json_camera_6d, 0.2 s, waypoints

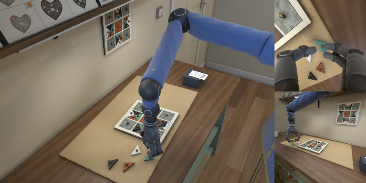R 62 284 1232, 2 81 59, 42 53 -74, 20, tips 0 -22 159, 15 21 160, -15 20 160. Base. Camera 1004, -1 -81 -58
{"arm": {"position": [0.062, 0.284, 1.232], "rotation": [0.908, -0.261, 0.329, 0.419, 0.526, -0.740], "gripper": 0.020, "thumb": [0.000, -0.022, 0.159], "index": [0.015, 0.021, 0.160], "middle": [-0.015, 0.020, 0.160]}, "base": [0.000, 0.000, 0.000]}

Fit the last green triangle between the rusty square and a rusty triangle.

{"arm": {"position": [0.057, 0.299, 1.227], "rotation": [0.927, -0.230, 0.297, 0.376, 0.540, -0.753], "gripper": 0.020, "thumb": [0.000, -0.022, 0.159], "index": [0.015, 0.021, 0.161], "middle": [-0.015, 0.020, 0.159]}, "base": [0.000, 0.000, 0.000]}
